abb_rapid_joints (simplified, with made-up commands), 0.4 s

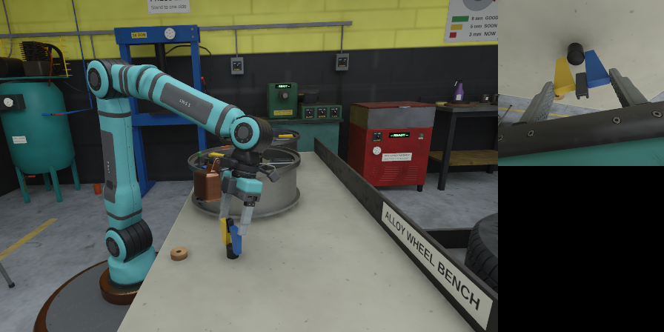R joints 93 0 110 -16 78 117, -25 -553 96, -27 13 -96, -42 -91 -1, 80. Base. Camera -564 -931 435, 82 50 -28, 51 -86 -3
MoveAbsJ [92.6,0.3,109.5,-16.2,77.5,116.7], v10, fine, tool0;
g_MoveTo 80.4;
Set_base [0.0,0.0,0.0];

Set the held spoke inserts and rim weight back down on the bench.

MoveAbsJ [92.6,-0.3,107.4,-16.0,80.2,116.0], v60, fine, tool0;
g_MoveTo 79.1;
Set_base [-0.1,-0.1,0.0];
